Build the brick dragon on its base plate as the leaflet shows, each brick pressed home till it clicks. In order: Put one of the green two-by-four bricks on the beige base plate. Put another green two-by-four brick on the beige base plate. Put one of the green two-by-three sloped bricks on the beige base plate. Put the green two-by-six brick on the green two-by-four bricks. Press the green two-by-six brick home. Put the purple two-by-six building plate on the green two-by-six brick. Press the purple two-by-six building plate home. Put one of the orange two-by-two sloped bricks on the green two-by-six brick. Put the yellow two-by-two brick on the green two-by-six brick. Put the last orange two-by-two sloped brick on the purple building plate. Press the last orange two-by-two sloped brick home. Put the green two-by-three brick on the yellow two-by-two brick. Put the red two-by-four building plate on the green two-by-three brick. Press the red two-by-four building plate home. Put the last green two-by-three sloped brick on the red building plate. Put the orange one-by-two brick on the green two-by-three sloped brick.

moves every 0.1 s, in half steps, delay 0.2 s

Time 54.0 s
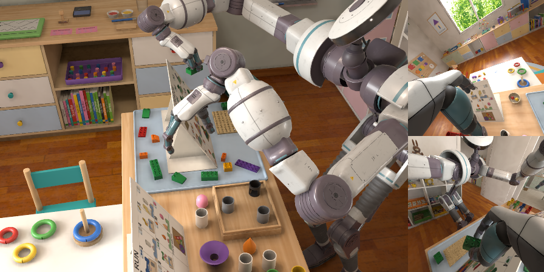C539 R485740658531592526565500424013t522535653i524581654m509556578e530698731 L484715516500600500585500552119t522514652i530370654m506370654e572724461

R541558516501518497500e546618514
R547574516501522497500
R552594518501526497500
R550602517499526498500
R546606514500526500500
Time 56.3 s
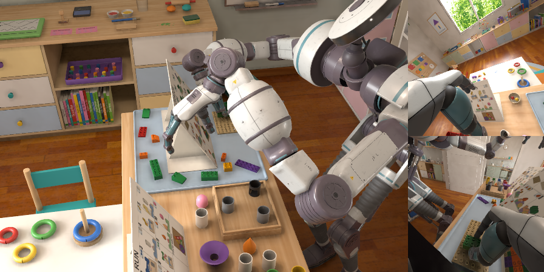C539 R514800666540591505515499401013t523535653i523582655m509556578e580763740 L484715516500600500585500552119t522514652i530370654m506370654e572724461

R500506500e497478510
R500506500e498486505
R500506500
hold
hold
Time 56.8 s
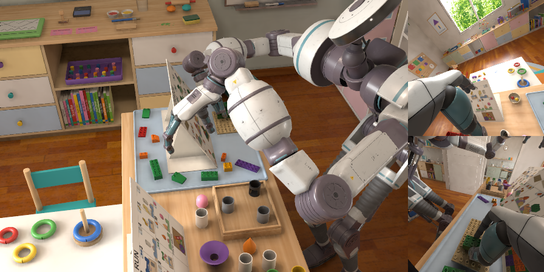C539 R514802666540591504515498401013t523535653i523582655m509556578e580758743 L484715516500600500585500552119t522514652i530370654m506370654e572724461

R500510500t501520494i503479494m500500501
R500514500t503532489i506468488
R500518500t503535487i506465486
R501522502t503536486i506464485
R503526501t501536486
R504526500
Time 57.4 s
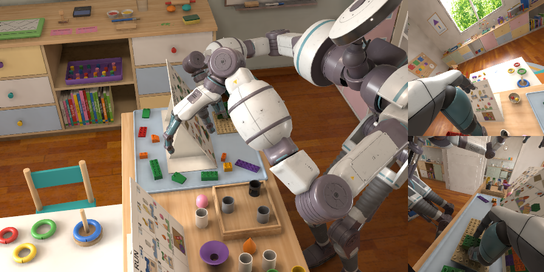C539 R514802666540592504515498401013t525536653i527581655m509556579e580758743 L484715516500600500585500552119t522514652i530370654m506370654e572724461

R503524501
R501524502500500500500
hold
hold
R501514502t501528491i505473491
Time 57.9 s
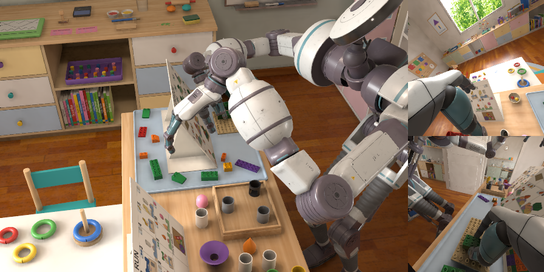C539 R514803666540592505516498401012t524536653i523580654m509556579e580758743 L484715516500600500585500552119t522514652i530370654m506370654e572724461

R503506501t500510498i501490498
R502504499t500499500i499500500
R502504499i499500500
R503502501i500501500
R503496501t500500499
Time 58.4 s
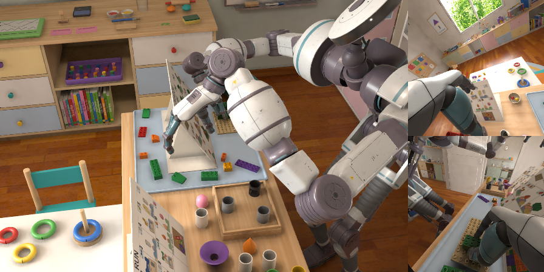C539 R514803665540592505516498401015t524534653i523582655m509556579e580758743 L484715516500600500585500552119t522514652i530370654m506370654e572724461

R500486500t500498499i500502499
R500476500t500493500i499506499m500499504
R500468500t499491500i499509499m500500507
R500466500t498494501i499506501m500500507
R500478500m500500507
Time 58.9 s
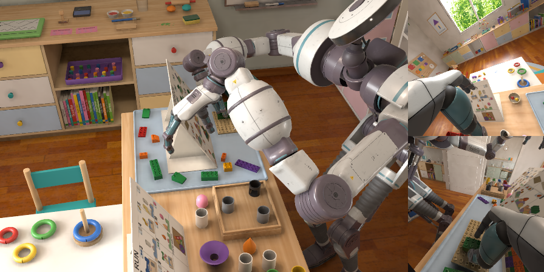C539 R514800666540592504515498401022t524529653i523587654m509555581e580758743 L484715516500600500585500552119t522514652i530370654m506370654e572724461

R500492500t499500500i500499500m500499506
Ri500499500m500499505
R500500500
Rm500500502
Re497480508
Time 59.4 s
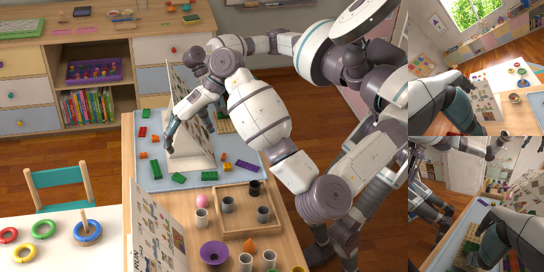C539 R514796666540592504515498401027t522525653i522591655m509554591e580757743 L484715516500600500585500552119t522514652i530370654m506370654e572724461

Re495462515
Re491452516
Re491452514
Re492454514
R500500500e492456512
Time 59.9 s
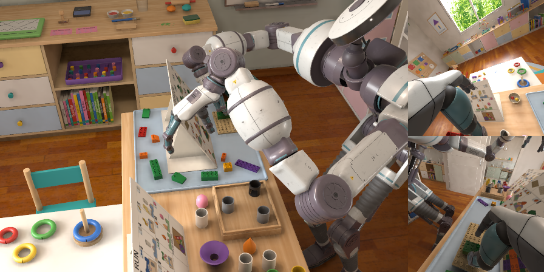C539 R514796666540591505515498401027t522525653i522591655m509554593e579751746 L484715516500600500585500552119t522514652i530370654m506370654e572724461

Re492454512
R500500500498498501500e491456510
R500500500e490458508
R500500500500500500500
hold
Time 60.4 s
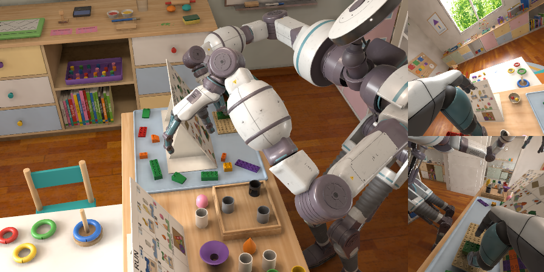C539 R515796666540592504516497401027t522525653i522591655m509554593e577738749 L484715516500600500585500552119t522514652i530370654m506370654e572724461

hold
hold
R499500498500494500500t499497501i499503500 L504484494e508476488
R501496497499484503500t499493501i499507500 L513470484e522450472
R500492496500476504500t500490500i500510500 L531476458e552436446
R504488494500470504500t500489500i500511500 L548498434e588436421
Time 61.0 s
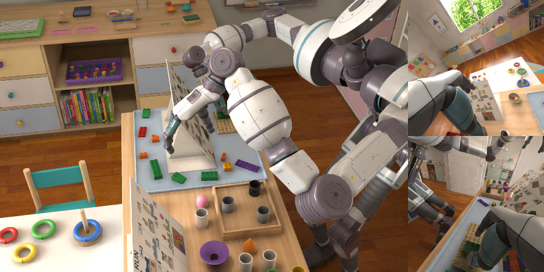C539 R514796666540592505517498402028t522525653i522591655m509554593e575735749 L484714516500600500585500552119t522514652i530370654m506370654e572722461

R505484490500464504500t500489500i500511500 L558518418e614442411
R505480485500462504500t500489500i500511500 L562532412e626454415
R504476481500462504500 L561544414e620488428
R505474479497460503500 L560548417e607520444
R507468474497460503500 L561550419e600534455
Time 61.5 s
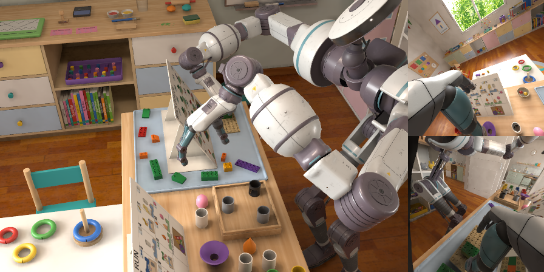C539 R515792664533593514544498410052t521509654i521608655m509555593e566732748 L496715500500600499585500552119t522514652i530370654m506370654e595707442

R510462464497462503500 L563548418e603532460
R514452452499462503500 L566546421500500500500e608532463
R516444442499462503500 L569544424e612530468
R516434431497464503500 L575542428e613522476
R518430424497466503500 L581538432e619516480
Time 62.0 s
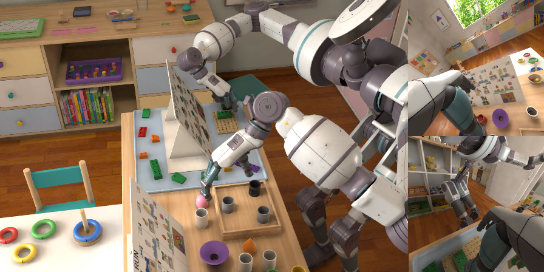C539 R517783656523595522573498432058t521505653i521611655m509555593e552725743 L512727479500600500585500552119t522514652i530370654m506370654e623714430

R517442427496464501500 L584540435e619526486
R513456435496464500500 L583538436
R506470444496462500500 L575534439
R505478451494462502500 L569532446
R502484456494462500500 L553526460500500500500
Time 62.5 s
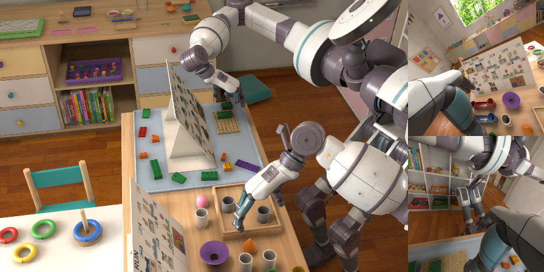C539 R521767638512596524591499459058t521505653i521611655m509555593e531711732 L534738461500600500586500552119t522514652i530370654m506370654e654720425

R501488459494462500500 L537516473
R500492461496462500500 L516508485
R501494463496462500500 L502504495
R500494466496462500500
R500494466494462500500e461474449
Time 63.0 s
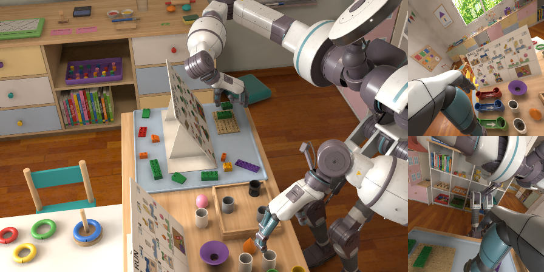C539 R521763626503597522600499494058t521505653i521611655m509555593e515697717 L546744451500600500586501552119t522514652i530370654m506370654e673720426

R500496468494462500500
R499500468496462500500
R497500469496462500500
R497498469495462498500
R497500471495462498500
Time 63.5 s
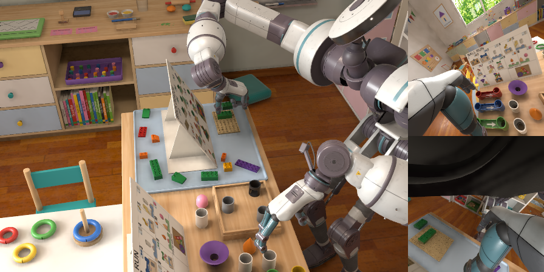C539 R521762617496598517596499529058t521505653i521611655m509555593e505689703 L546744451500600500586500552119t522514652i530370654m506370654e673719426

R497502471495462498500
R496502472497462497500e476486449
R496502472497462497500e478492453
R496504472497462497500
R496504474497462497500e485474450
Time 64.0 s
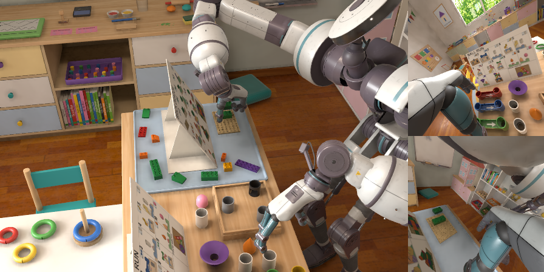C539 R520762609493599511580499560058t521505653i521611655m509555593e498683689 L546744451500600500585500552119t522514652i530370654m506370654e673719426

R496504474497462497500e489462450
R496502474497462497500e491466454
R496504474497462497500e494460451
R494506474497462497500e496462450
R494506474497462497500
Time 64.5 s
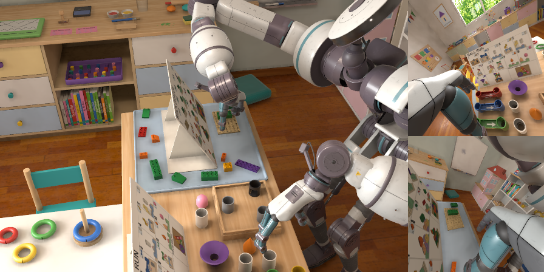C539 R518764602494600505554499584058t521505653i521611655m509555593e494677676 L546744451500600500585500552119t522514652i530370654m506370654e673720426

R494506474499462496500
R494506474499462496500
R494506474499462496500
R494506474499462496500e492500473
R494506474500462496500e491504471
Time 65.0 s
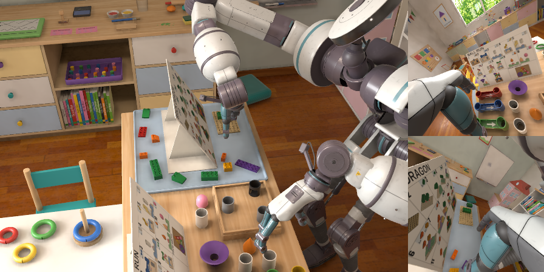C539 R517765595497600502521499598058t521505653i521611655m509555593e492671665 L546744451500600500585500552119t522514652i530370654m506370654e673720426

R494508474500462496500
R494508474500462496500
R494508474500462496500
R493508475500462496500
R493508475500462496500e495506481
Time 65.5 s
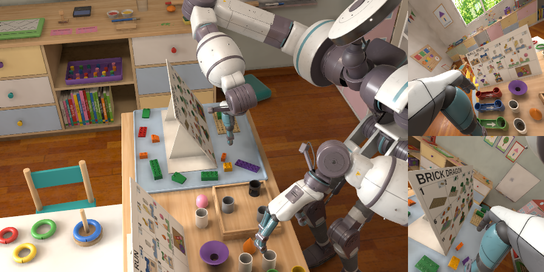C539 R516767588501600501486499599058t521505653i521611655m509555593e490671657 L546744451500600500586500552119t522514652i530370654m506370654e673720426

R494508474500462496500e495508481
R495510476500462496500e496502484
R493508475501462497500e497500482
R493508475503462497500
R493510475503462497500
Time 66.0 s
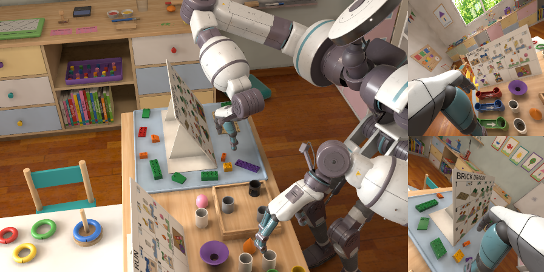C539 R514770581505600503452500588058t521505653i521611655m509555593e489672651 L546744451500600500586500552119t522514652i530370654m506370654e673720426

R493512475503462497500
R491512476503462497500e498504488
R491512476503462497500e497504493
R491512476503462497500e499502492
R491514476504462499500e497502493
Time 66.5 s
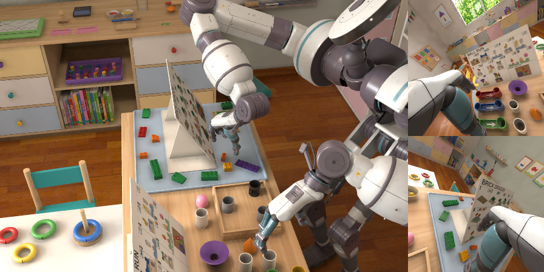C539 R512772575507599509425500566058t521505653i521611655m509555593e489672646 L546744451500600500585500552119t522514652i530370654m506370654e673720426

R491514478504462499500e493522498
R489516478504462499500e493524503
R486520480502462499500
R483526483502462499500
R479532489504464499500
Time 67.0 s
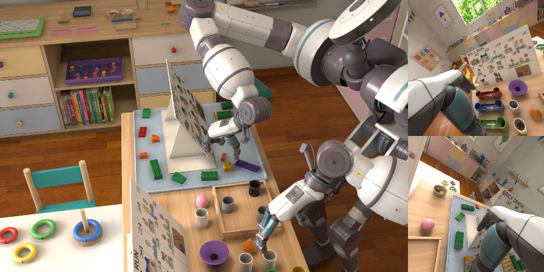C539 R509776569506599515407500536058t521505653i521611655m509555593e487675644 L546744451500600500586500552119t522514652i530370654m506370654e673720426

R465554505504470499500e495526526
R453572518503476501500e491542538
R457572521500482500500
R470558516500486500500
R488534509500490500500
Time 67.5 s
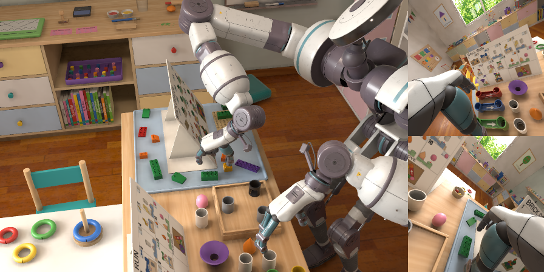C539 R502788568501598520400500506058t521505653i522611655m509555593e486680648 L546744451500600500585500552119t522514652i530370654m506370654e673720426

R499516503
L502500499
hold
hold
R500514506499500503500t500501500
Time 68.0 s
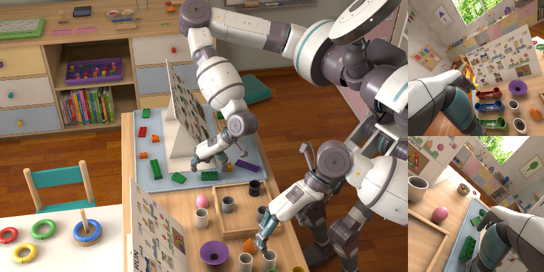C539 R498796570500598521400501498058t521505653i522611655m509555593e486684650 L546744451500600500585500552119t522514652i530370654m506370654e673720426

R502530512t500505500i500497500
R502536510500498500500e496526500
R500530504t500504500i500497500
R499520503t500504500i500497500
R500510500i500497500
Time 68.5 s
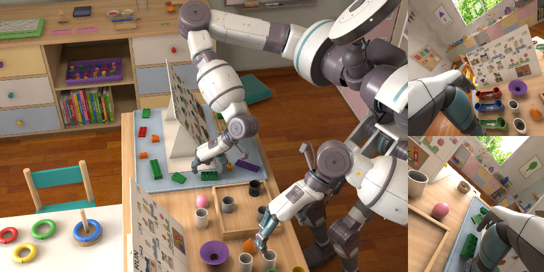C539 R498801572499598520400500498053t521508653i522609655m509555593e485687650 L546744451500600500586500552119t522514652i530370654m506370654e673720426

Rt500504500i500497500
Rt500504500i500497500
Rt500504500i500496500
Rt500504500
Rt500503500i500496500
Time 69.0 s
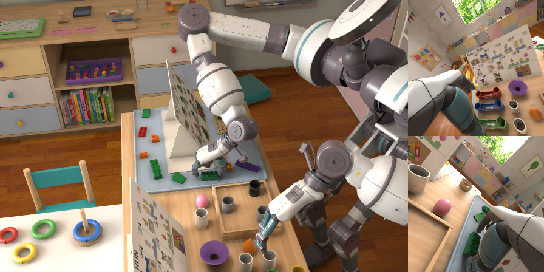C539 R498804572499598521400500498046t521514653i522605655m509555593e485689650 L546744451500600500586500552119t522514652i530370654m506370654e673720426

Rt500503500i500496500
Rt500503500i500496500
Rt500504500i500495500
Rt500503500i500497500
Rt501509499i501490499m500500497
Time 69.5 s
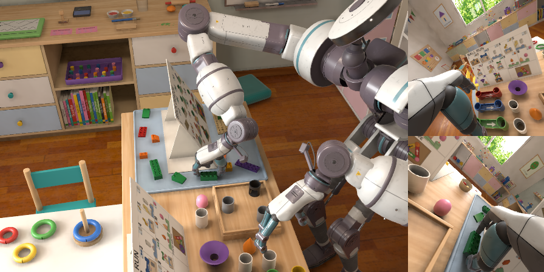C539 R498804572499598520400500498039t521518654i521599655m509555593e485689650 L546744451500600500586500552119t522514652i530370654m506370654e673720426

Rt501516498i502484498m500499496
Rt501517498i502483498
Rt501519497i502482497m500500496
Rm500500496
Rm500500496
R500498500500502500500m500500496
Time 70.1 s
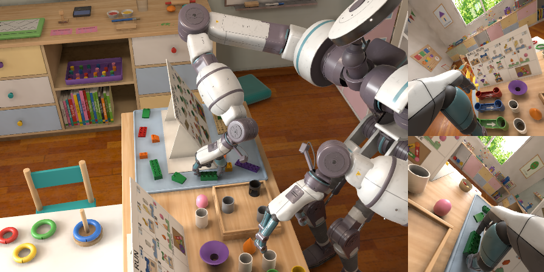C539 R498804572499598520400500498036t521519653i522597655m509554588e485689650 L546744451500600500586500552119t522514652i530370654m506370654e673720426

R502484499500506500500
R506464500500514500500m500500496
R516436498500522500500e504472500
R527418498500528500500m500501497e507464495
R542408497500532500500e508456482
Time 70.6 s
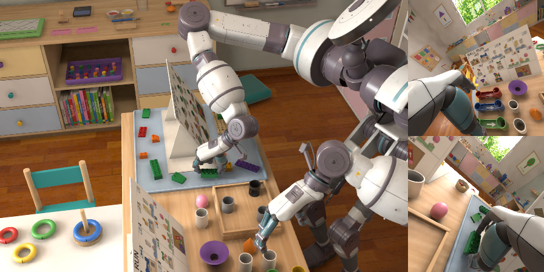C539 R499799572501598520400500505036t521520653i522598654m509554582e485687649 L546744451500600500586500552119t522514652i530370654m506370654e673720426

R549408498502534499500e509454473
R546424508502536499500e508462482
R538448520502538499500e505478492
R529466530502538499500
R521476537502538499500
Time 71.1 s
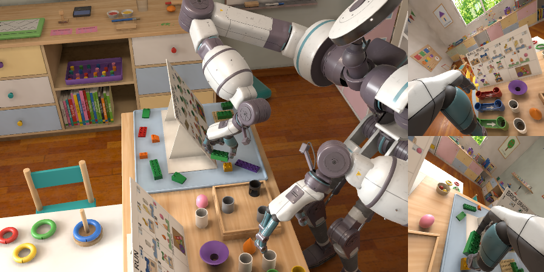C539 R510777573506598518406500534037t521520653i521598654m509555580e487677647 L546744451500600500586500552119t522514652i530370654m506370654e673720426

R516486541501538497500
R514492542501538497500e502506527
R512496542502538499500
R511498545502538499500e507490525
R509500546502538499500e512476525
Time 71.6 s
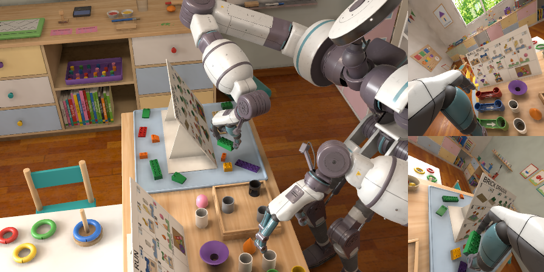C539 R515772583512598515423500564037t521520653i521598654m509555580e488675651 L546744451500600500586500552119t522514652i530370654m506370654e673720426

R508500548502538499500e511484534
R508502548502538499500
R506504549499538498500
R506508549499538498500e507532562
R506506549502538499500e507534562
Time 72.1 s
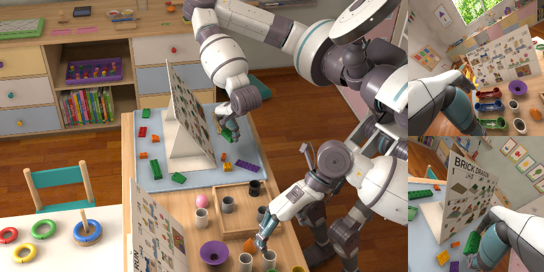C539 R518772595517598510450500587037t521520653i521598654m509555580e490673660 L546744451500600500586500552119t522514652i530370654m506370654e673719426

R504508550502538499500e511528562
R504506550502538499500e516520564
R505508552502538499500e520520567
R504508550500536500500e523522566
R504510550500536500500e526524567
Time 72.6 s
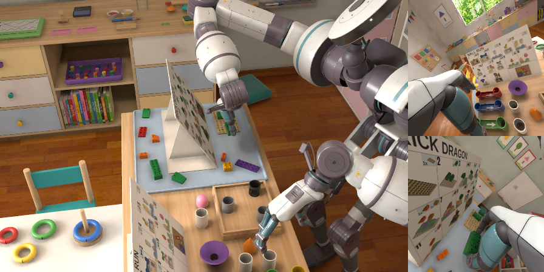C539 R519774607520598504483500599037t521520653i521598654m509555580e494680677 L546744451500600500586500552119t522514652i530370654m506370654e673720426

R504510550500538500500e530528572
R504510550502538499500e532530571
R504510550502538499500e536534570
R503508548500536500500
R503510548500536500500
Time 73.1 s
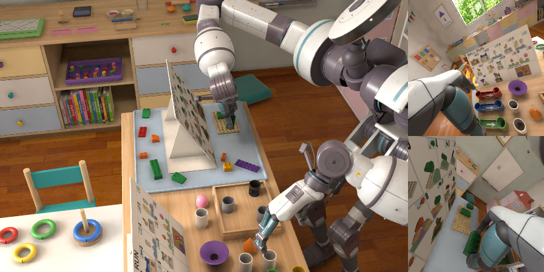C539 R520776620520598497518500598037t521520653i521598654m509555580e501687696 L546744451500600500586500552119t522514652i530370654m506370654e673720426

R503510548500538500500
R503510548502538499500
R503510546502538499500
R502510544500538500500
R500512545500536500500
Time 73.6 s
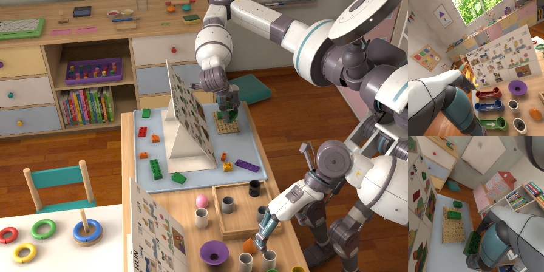C539 R521779633518598490550499587037t521520653i521598654m509555580e514697715 L546744451500600500586500552119t522514652i530370654m506370654e673720426

R500512545500536500500
R499512541500538500500
R498512539502538499500
R497514537501536497500
R493516533500536500500
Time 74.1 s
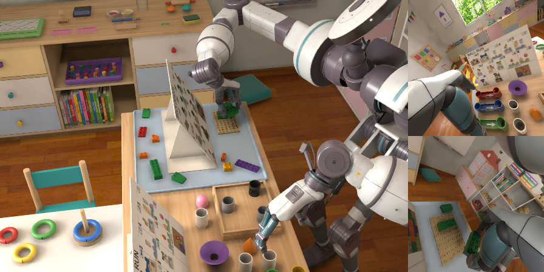C539 R521782644513598485577500564037t521520653i521598654m509555580e530710731 L546744451500600500586500552119t522514652i530370654m506370654e673720426

R490518530500538500500e555536530
R489520526500538500500
R488526524500536500500
R489530521500534500500
R492534518500528500500
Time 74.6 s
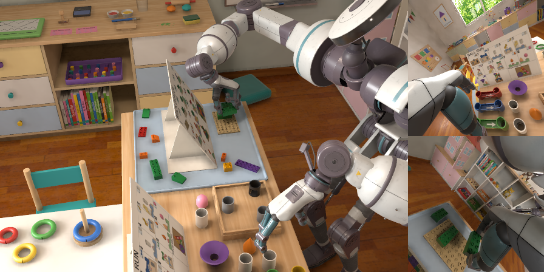C539 R519787651508598481594499535037t521520653i521598654m509555580e545722740 L546744451500600500586500552119t522514652i530370654m506370654e673720426

R494534513500520500500
R496524506501512502500
R498512501
R500504500
R500502500500500500500
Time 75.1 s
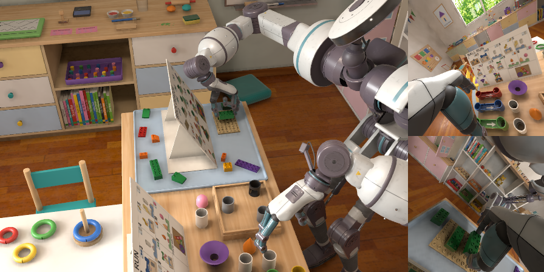C539 R517794655504598480599499515037t521520653i521598654m509555580e553727743 L546744451500600500586500552119t522514652i530370654m506370654e673720426

hold
hold
R503510497
R504522494500498500500
R503524497
R499518498
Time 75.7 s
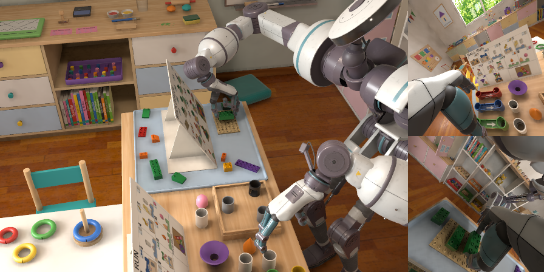C539 R517795655504598480599499515037t521520653i521598654m509555580e553727743 L546744451500600500586500552119t522514652i530370654m506370654e673720426

R500512500
R500508500
hold
hold
hold
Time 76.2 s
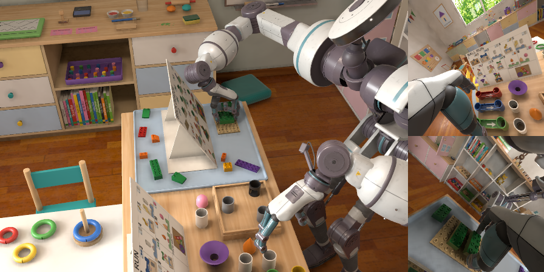C539 R517800654504598480599499516037t521520653i521598654m509555580e552726743 L546744451500600500586500552119t522514652i530370654m506370654e673720426

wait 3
R500502500
R500506500
R500506500
R500506500
R501506502
R501506502
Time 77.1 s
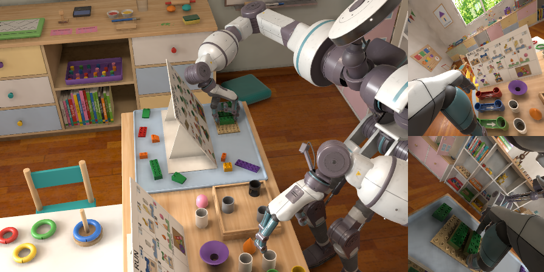C539 R517801654504598480599499516037t521520653i521598654m509555580e552726743 L546744451500600500586500552119t522514652i530370654m506370654e673720426

hold
hold
R500510500t501523496i503478497
R500516500t502535492i505466493
R500518500t503538490i506463491
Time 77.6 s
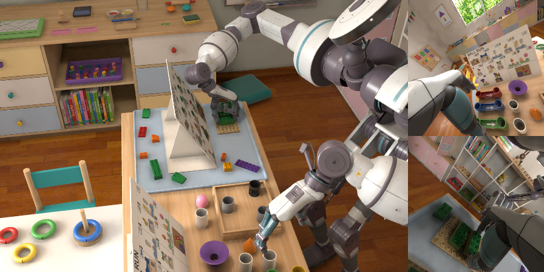C539 R517801654504598480599499516037t521520653i521598654m509555580e552726743 L546744451500600500586500552119t522514652i530370654m506370654e673720426

R501524502499500498500t503538490i506462491m500501499
R501526502t504538491
R501528502
hold
hold
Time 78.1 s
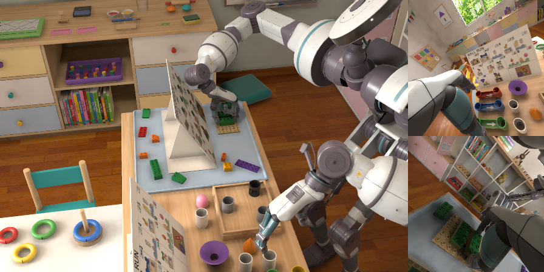C539 R517803654505598480599499516036t520521653i521597654m509556579e551726743 L546744451500600500586500552119t522514652i530370654m506370654e673720426

hold
R500516500t503529494i504471494
R500508500500500500500t501510499i501490499
R500504500t500499500i500500501
Ri500501500
R500502500t500499500
